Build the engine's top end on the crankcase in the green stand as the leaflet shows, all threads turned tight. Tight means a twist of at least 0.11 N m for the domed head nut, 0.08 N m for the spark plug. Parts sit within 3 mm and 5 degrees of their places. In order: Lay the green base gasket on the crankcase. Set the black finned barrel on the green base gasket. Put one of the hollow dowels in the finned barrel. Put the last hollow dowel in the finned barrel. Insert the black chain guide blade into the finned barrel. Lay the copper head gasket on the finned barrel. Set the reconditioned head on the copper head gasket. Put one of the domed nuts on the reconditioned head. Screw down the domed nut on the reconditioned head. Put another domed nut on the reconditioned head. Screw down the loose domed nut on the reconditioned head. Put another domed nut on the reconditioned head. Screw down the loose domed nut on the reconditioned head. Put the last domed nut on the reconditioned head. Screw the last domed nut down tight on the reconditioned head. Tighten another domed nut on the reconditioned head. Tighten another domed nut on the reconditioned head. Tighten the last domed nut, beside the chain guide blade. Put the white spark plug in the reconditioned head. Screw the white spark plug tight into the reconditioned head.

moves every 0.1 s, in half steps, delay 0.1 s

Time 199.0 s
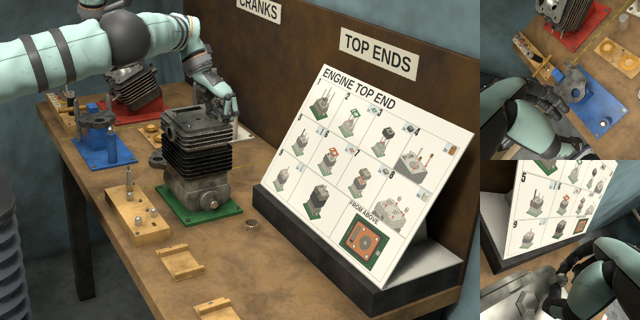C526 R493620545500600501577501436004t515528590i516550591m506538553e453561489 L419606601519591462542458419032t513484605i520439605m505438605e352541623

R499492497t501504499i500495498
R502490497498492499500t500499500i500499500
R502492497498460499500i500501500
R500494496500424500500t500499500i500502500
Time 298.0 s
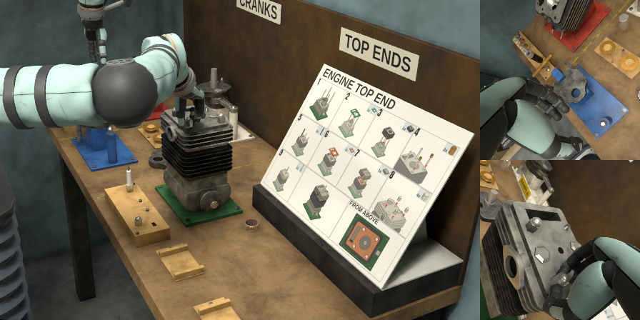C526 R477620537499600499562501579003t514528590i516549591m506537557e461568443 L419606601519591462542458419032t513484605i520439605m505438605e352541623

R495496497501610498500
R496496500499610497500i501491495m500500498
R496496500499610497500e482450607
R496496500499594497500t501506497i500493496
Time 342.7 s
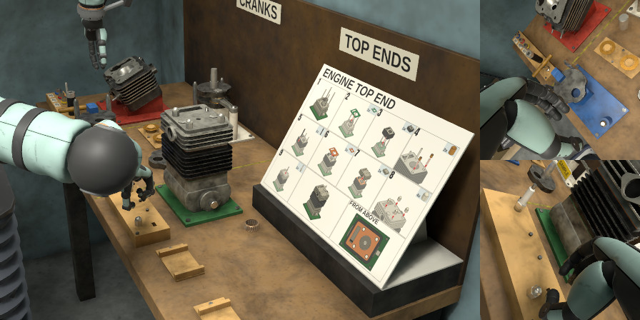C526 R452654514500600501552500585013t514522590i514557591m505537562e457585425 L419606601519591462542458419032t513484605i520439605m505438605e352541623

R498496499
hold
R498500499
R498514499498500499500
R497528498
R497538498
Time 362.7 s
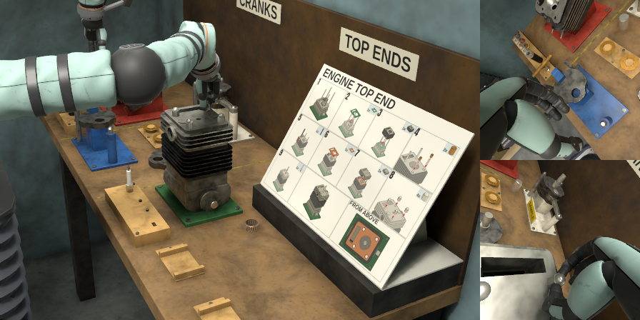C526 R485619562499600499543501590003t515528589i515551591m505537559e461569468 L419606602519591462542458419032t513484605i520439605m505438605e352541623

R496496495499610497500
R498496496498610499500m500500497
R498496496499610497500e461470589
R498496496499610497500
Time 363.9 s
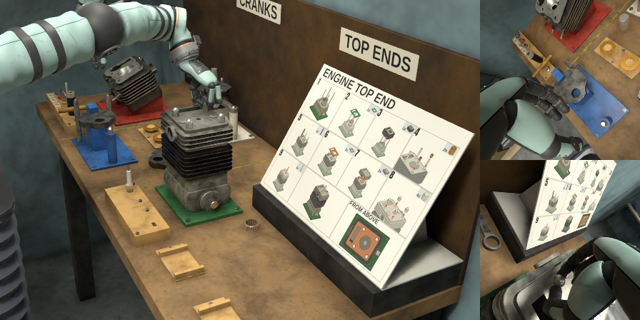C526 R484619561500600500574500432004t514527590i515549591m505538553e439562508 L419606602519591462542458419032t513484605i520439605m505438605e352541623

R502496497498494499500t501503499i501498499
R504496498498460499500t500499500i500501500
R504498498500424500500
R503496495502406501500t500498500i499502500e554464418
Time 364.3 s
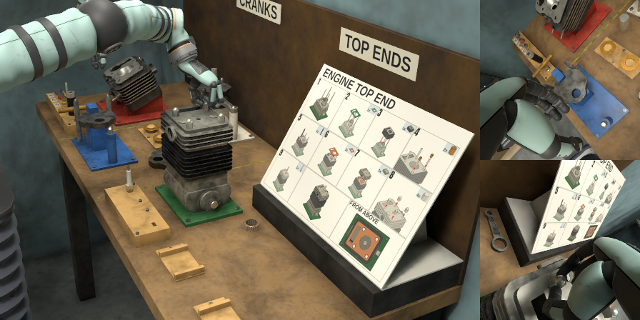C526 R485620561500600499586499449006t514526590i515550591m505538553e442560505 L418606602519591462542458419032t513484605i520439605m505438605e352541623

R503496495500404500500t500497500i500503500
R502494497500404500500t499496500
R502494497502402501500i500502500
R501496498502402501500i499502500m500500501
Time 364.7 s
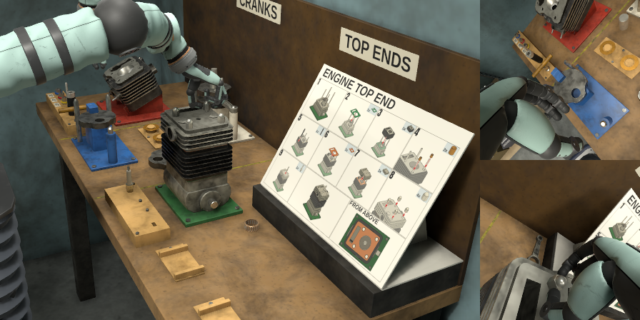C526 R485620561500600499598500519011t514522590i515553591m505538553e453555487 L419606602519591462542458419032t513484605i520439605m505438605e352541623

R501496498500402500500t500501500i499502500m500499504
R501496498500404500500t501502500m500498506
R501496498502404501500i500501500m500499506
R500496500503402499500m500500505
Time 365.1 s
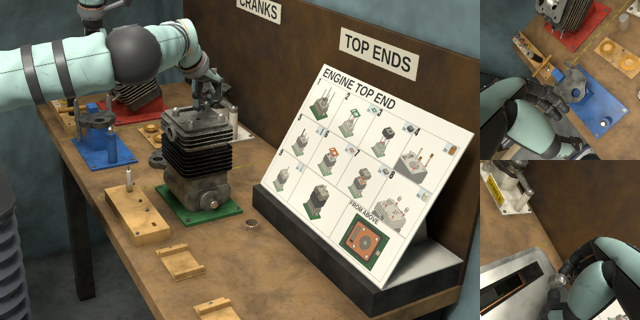C526 R485620561500600498560501580011t514523590i514555591m505536558e460563471 L419606602519591462542458419032t513484605i520439605m505438605e352541623

R502496501503404499500t500502500i500498500m500501504
R500496500502404501500t500505500i500495500
R497496501500404500500m500500501
R497498501500410500500i501496500
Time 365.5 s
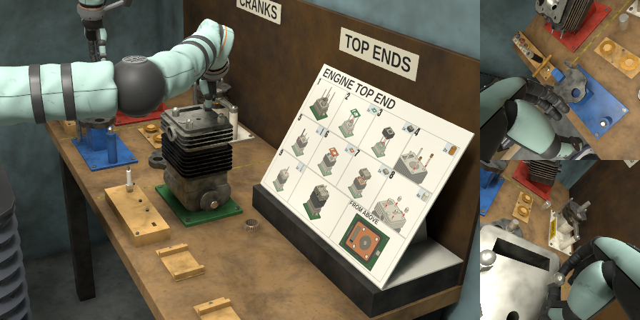C526 R486619562500600499491501600007t514526590i515553592m505537562e461575471 L419606601519591462542458419032t513484605i520439605m505438605e352541623

R497498501500416500500i500501500
R494498498501466498500t500499500i500498499
R496496495501536498500t501502498i501494497m500500498
R498496492500578500500t502507496i502491495m500500497
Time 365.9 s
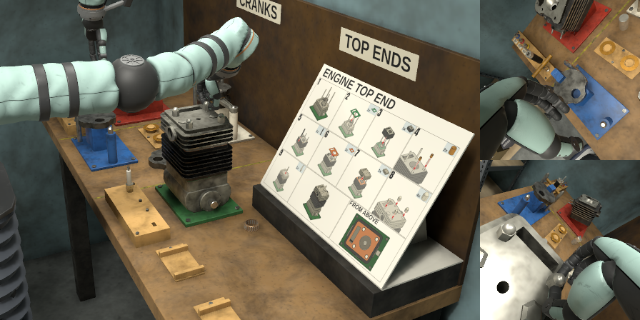C526 R485620563500600499456501590005t514526590i515551591m505536562e456579485 L419606602519591462542458419032t513484605i520439605m505438605e352541623

R499496490500596500500i501493496
R498496492501606498500t502508497i502491497m500500497e514460445
R496496495501608498500
R493496496501608498500i501491496m500500497
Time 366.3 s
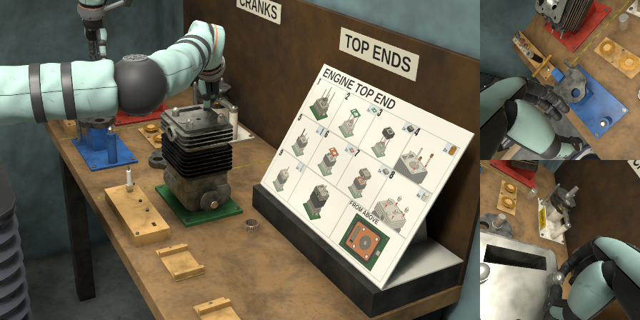C526 R486620562500600499527501596003t514528589i516550591m506537559e461574469 L419606601519591462542458419032t513484605i520439605m505438605e351541623

R493496496501610498500
R495496497501610498500m500500497
R496496500501610498500
R496496500499612497500
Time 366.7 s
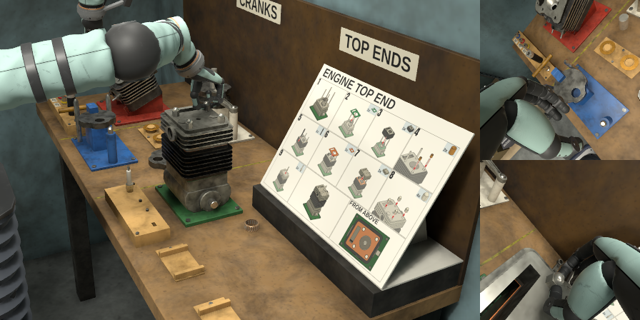C526 R485620561499600500589501545003t513527590i515549591m506537555e459562474 L419606601519591462542458419032t513484605i520439605m505438605e352541623

R497496501499612497500m500501498
R497496501499610497500
R499496502499610497500
R499496502499590497500t502506497i501495497
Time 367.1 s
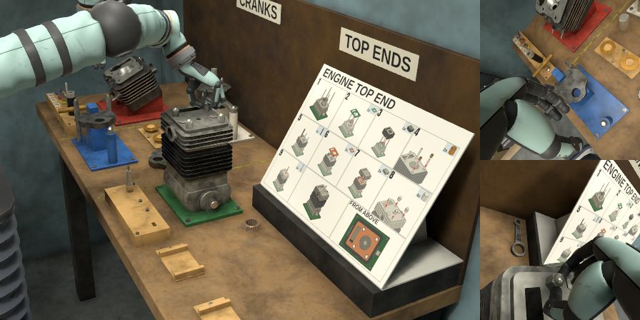C526 R484620560499600500593501463004t513526590i515548591m506538553e449559494 L418606601519591462542458419032t513484605i520439605m505438605e352541623

R502494501499508497500t501502499i500499499
R506496499499430497500t501499500i500501500m500500501
R505496496500396500500t501498500e557480410
R503494495500390500500t500498500i500501500
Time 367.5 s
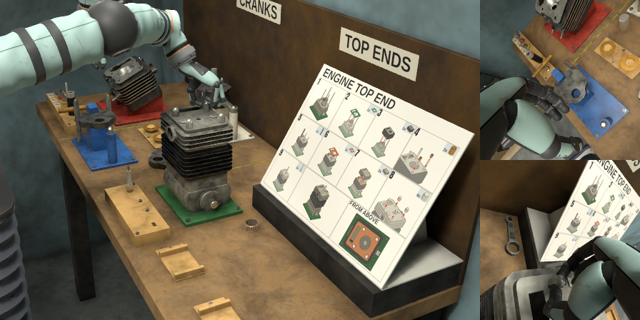C526 R485620561500600500596500473006t513525590i515550591m506538554e447559498 L419606602519591462542458419032t513484605i520439605m505438605e352541623

R502494497501390498500t500497500i500502500
R501496498502390501500t499496500i499504500
R500496500502388501500t499498500e532538423
R502496501502388501500
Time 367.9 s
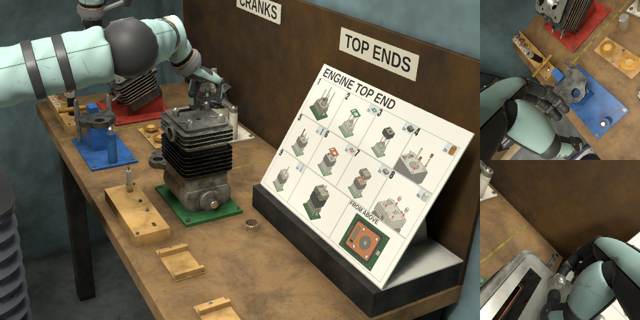C526 R485620561499600499585501553011t513521590i515553591m506538554e458562477 L419606602519591462542458419032t513484605i520439605m505438605e352541623

R502496501502390501500t501501500i500502500m500499504
R501494498503390499500t502503500i500497500m500499508
R500496500503390499500t502505500i500495500
R499496502502392501500
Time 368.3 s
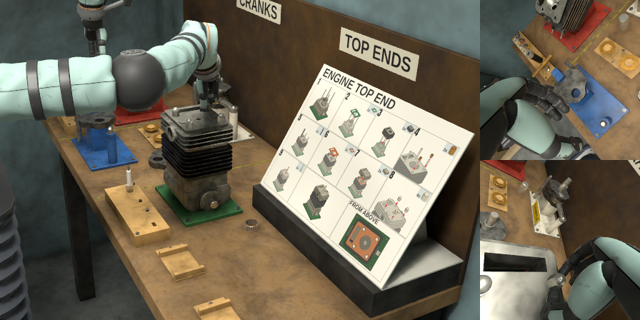C526 R485619561500600498517502598009t514523590i515553592m506536560e461572468 L419606602519591462542458419032t513484605i520439605m505438605e352541623

R497498501502402501500t501504500i500501500
R497498501503410499500
R497496498501454498500t500502500
R495496497498522499500t500499499i501497499
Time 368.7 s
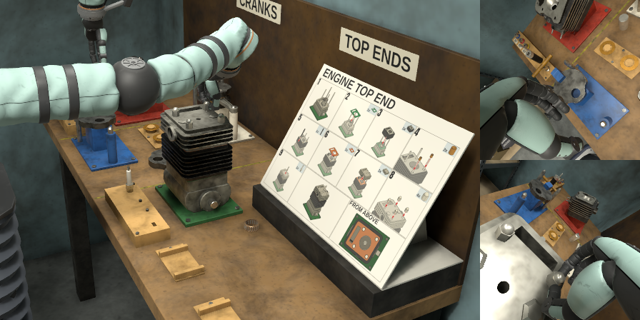C526 R486619563500600500451500587006t515527591i515553592m506537562e457579484 L419606602519591462542458419032t513484605i520439605m505438605e352541623

R497496493498570499500t500503498i501493497m500500498e528492426
R498496492501592498500t501507496i502490495m500500497
R500496493501604498500i501492496
R499496494501608498500t501507497i501491496m500500497
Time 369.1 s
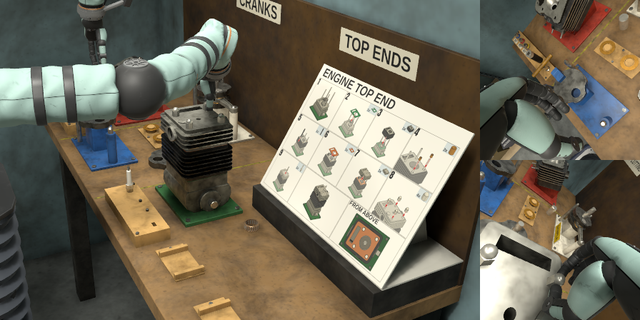C526 R486620562500600499503501600003t514528589i516550591m506537560e460577472 L419606601519591462542458419032t513484605i520439605m505438605e351541623

R496496495503610499500
R496496495503610499500m500500497
R498496496501610498500
R498496496499610497500m500500497e469458580
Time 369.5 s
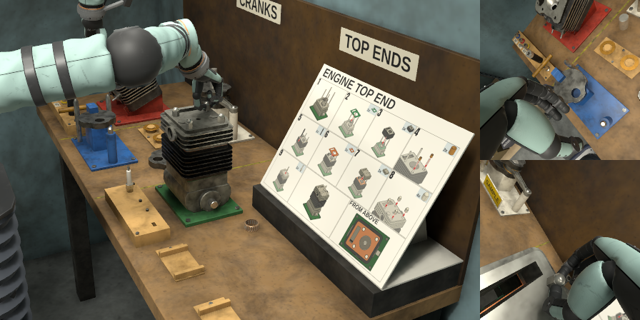C526 R485620561499600500576501565003t514528590i515550591m506537557e460563471 L419606602519591462542458419032t513484605i520439605m505438605e352541623

R498496496499610497500
R497496498498610499500
R498496499498610499500m500501498
R498496499499610497500
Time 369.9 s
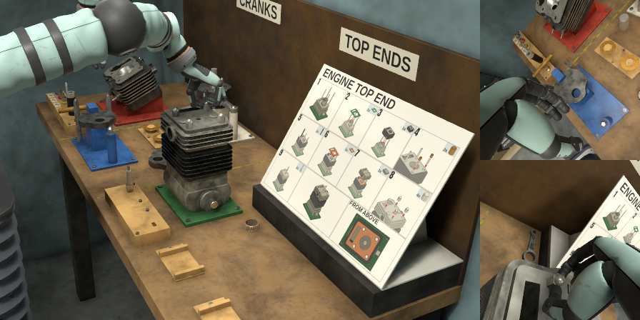C526 R485620561499600500599501487004t514527590i515549591m506537554e452556489 L418606602519591462542458419032t513484605i520439605m505438605e352541623

R498494499499604497500
R498494499498568499500
hold
hold
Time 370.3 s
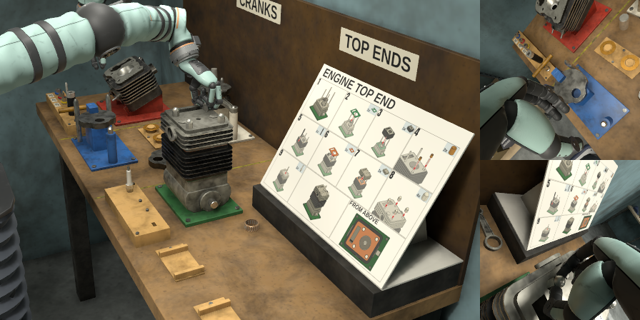C526 R484620561500600500574500433004t513526590i515549591m506538553e440562507 L418606602519591462542458419032t513484605i520439605m505438605e352541623

hold
R498498496500500500500
hold
R499496497
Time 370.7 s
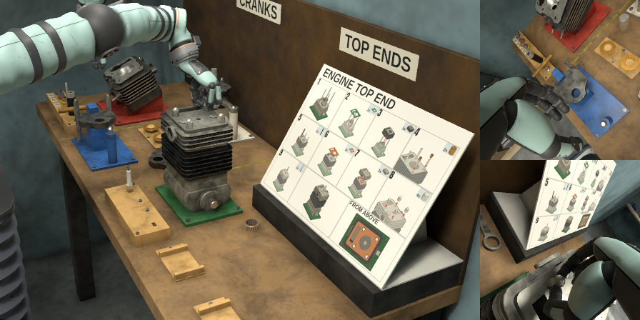C526 R484620561500600500574500432004t513526590i515549591m506538553e439563508 L419606602519591462542458419032t513484605i520439605m505438605e352541623

hold
Ri501494497
Rt501504499i500497499
R501496498498498499500t500499500i500501500
R503498499498468499500
R504498498500424500500t500498500i500502500
R503496495502398501500t500497500i500502500
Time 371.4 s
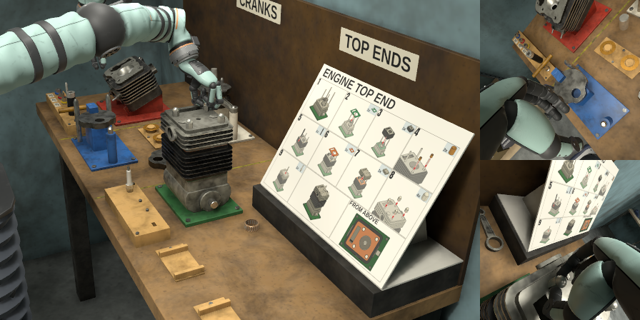C526 R485620561501600499580499440006t513525590i515550591m506538553e441561506 L419606602519591462542458419032t513484605i520439605m505438605e352541623

R502494494500390500500t500496500i500503499
R500494496499388502500i499503500
R500494500501388503500i499503500m500500501
R502496501502390501500t500501500m500499505e536534416
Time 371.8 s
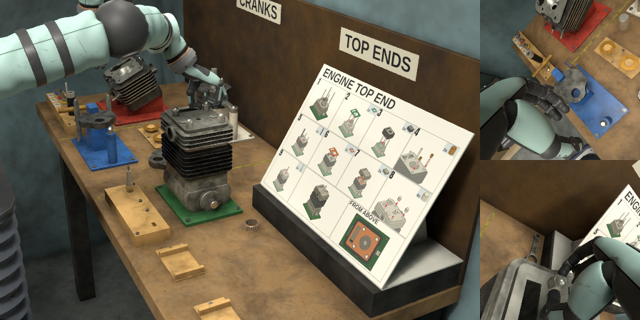C526 R485620561500600499599500516011t513521590i515553591m506538553e454557485 L419606601519591462542458419032t513484605i520439605m505438605e352541623

R500496500500390500500t501502500i500502500
R500496500500390500500m500500505
R503496499502390501500i500500501m500500506
R503496499502390501500t501505501i500496501
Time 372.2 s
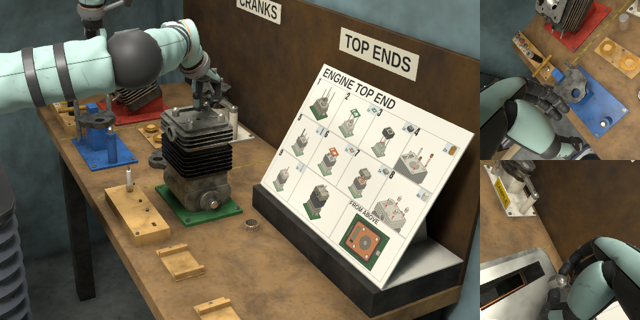C526 R485620562500600498554501584011t514523590i515555591m506537558e460566470 L419606602519591462542458419032t513484605i520439605m505438605e352541623

R500496500502392501500
R497498501502398501500i501495500
R496498502502408501500t500502500
R494498501500430500500t500499499i501497499
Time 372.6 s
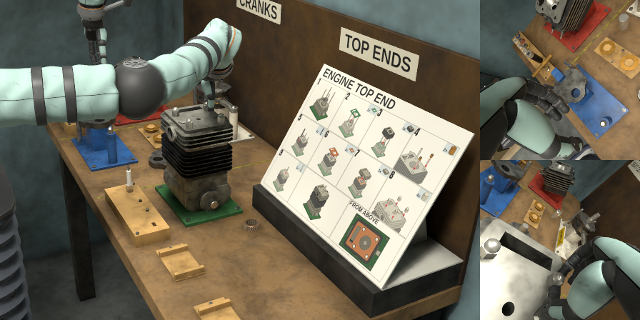C526 R486619562501600499476501597005t515527591i515552592m506537562e459578476 L419606601519591462542458419032t513484605i520439605m505438605e352541623

R495498497500494500500t500502498i501495497m500500498
R497496493498556499500t501506496i501492495m500500497
R499496490499586497500t501506497i501495497e528478418
R498496492501600498500m500500497e518452434
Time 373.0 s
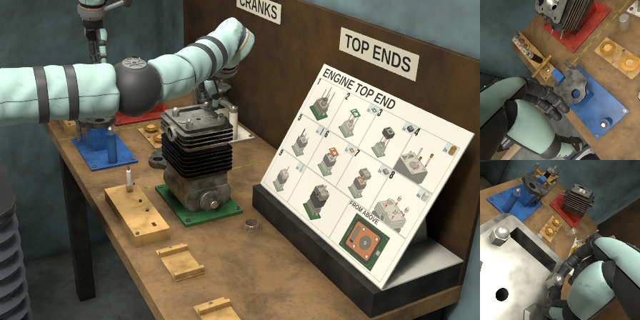C526 R486620563500600499468501595004t514526590i515549591m506537561e459579479 L419606602519591462542458419032t513484605i520439605m505438605e352541623

R497496493503608499500t502507497i501494497
R493496496503610499500m500500497
R492496497501610498500t502509496i501491496
R494496498501610498500m500500497
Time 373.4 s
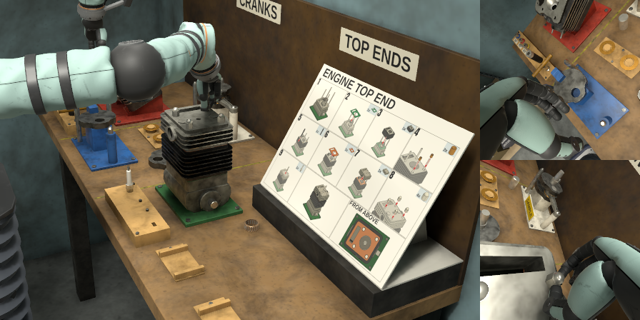C526 R486620561500600499545501589003t514527590i515549591m506537557e461566469 L419606601519591462542458419032t513484605i520439605m505438605e352541623

R494496498501610498500
R494496501501610498500t503509496m500500498
R496496502499610497500m500501498
R496496502499610497500
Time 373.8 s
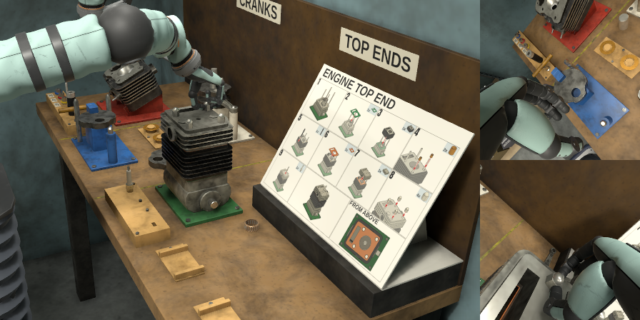C526 R485620561499600500596501527003t513527590i515549591m506537555e455556482 L419606601519591462542458419032t513484605i520439605m505438605e352541623

R498496503500610496500
R501496503499610497500
R501496503499560497500t503505498i501497498
R503496502499472497500t501500500i500501500
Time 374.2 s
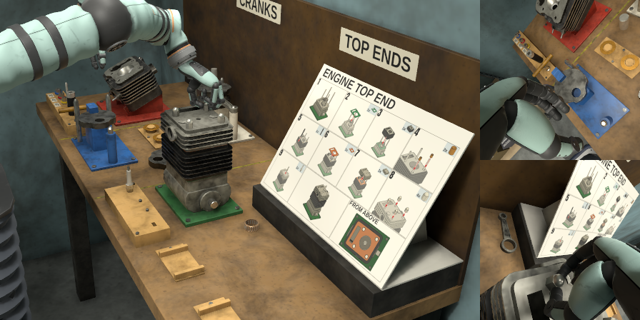C526 R484620561499600500584501446004t512526590i515548591m506538553e443559503 L418606601519591462542458419032t513484605i520439605m505438605e352541623

R506496499499414497500t501499500e546464427
R505496496500392500500t500498500i500501500
R502496497502390501500t500498500i500502500
R500496496502390501500t500497500i500503500
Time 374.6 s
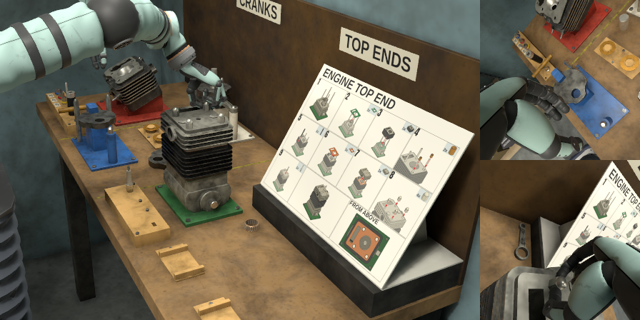C526 R485620562500600499600500491007t513525591i515550592m506538553e450555492 L419606602519591462542458419032t513484605i520439605m505438605e352541623

R502496497500390500500t499496500i499504499e539526416
R501496498502390501500t499497499
R500496500502388501500t501500500i499503500m500499504
R500496500503388499500t502502500m500499506
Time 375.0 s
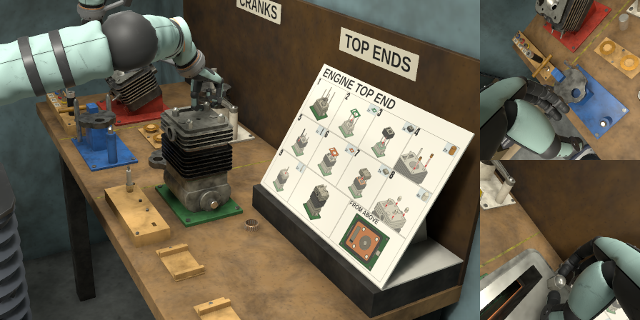C526 R485620562500600498574501568013t512521590i515554591m506538553e459560473 L419606602519591462542458419032t513484605i520439605m505438605e352541623

R500496500503390499500t502505500i500496500m499499508
R500496500502392501500t502505500
R499498502502396501500t501504500i501495500
R497498501502406501500t500503500i500496500
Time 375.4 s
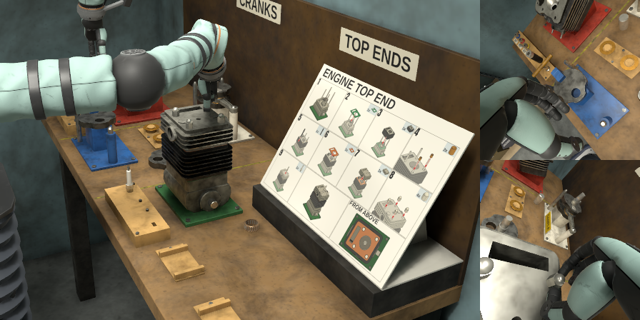C526 R486619562501600498499502600007t514525590i515553591m505536561e461574471 L419606601519591462542458419032t513484605i520439605m505438605e352541623

R496496500502420501500t500502500i500501500
R495498497500480500500t500499500i500499500
R496498495499546497500t500501498i501496498e521510447
R498496492499582497500t501505497i502492497m500500498
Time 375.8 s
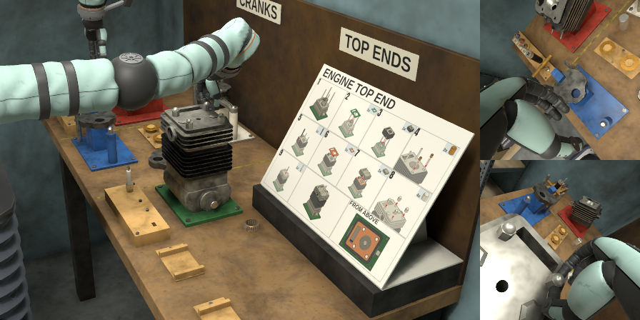C526 R485620563500600500453500588006t514526591i515552592m505536562e456578484 L419606602519591462542458419032t513484605i520439605m505438605e352541623

R500496493501598498500t501508496i501491496m501500497
R499496494501606498500i501492496
R499496494501610498500t501508497i501491495m500500497
R499496494503610499500
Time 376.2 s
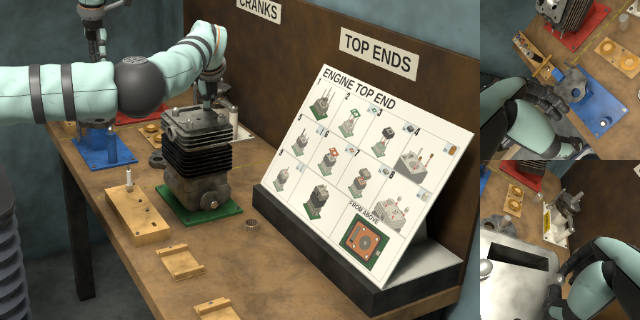C526 R486620562501600499521501598003t514527590i515549591m506536559e461573469 L419606601519591462542458419032t513484605i520439605m505438605e352541623

R496496495503610499500m500500497
R498496496501608498500e477454563
R498496496498610499500
R497496498498612499500i502491495m500500498
